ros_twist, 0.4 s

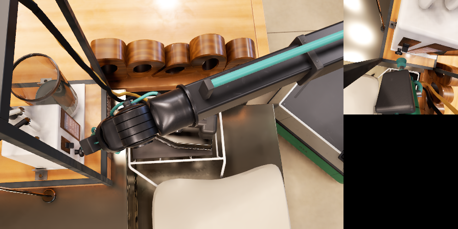R 512 935 207, 45 46 -76, 88 -36 31, 40. Camera 272 914 951, 19 -20 -96, -74 -67 -1

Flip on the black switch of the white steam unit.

twist: {linear: {x: 0.035, y: 0.035, z: -0.001}, angular: {x: 0.10, y: 0.12, z: -0.20}}
gripper: {position: 0.040}
